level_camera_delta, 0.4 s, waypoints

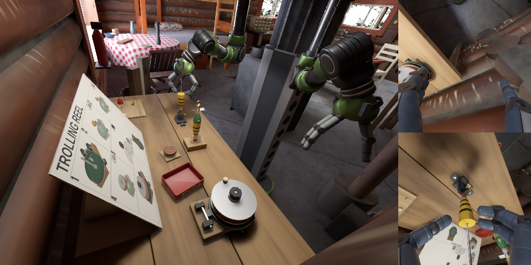R -49 342 750, -5 93 -37, 98 -3 -20, 40, tips 0 -29 130, 12 29 131, -12 28 131. L 387 284 354, -8 96 -26, 96 1 -26, 126, tips 0 75 145, 12 -74 147, -12 -74 147. Base. Camera 1318, 5 59 81, 100 -9 0

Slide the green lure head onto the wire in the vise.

R430470538499502500501t500500500i500500500m500501500 L500500500500500500500 B500500500
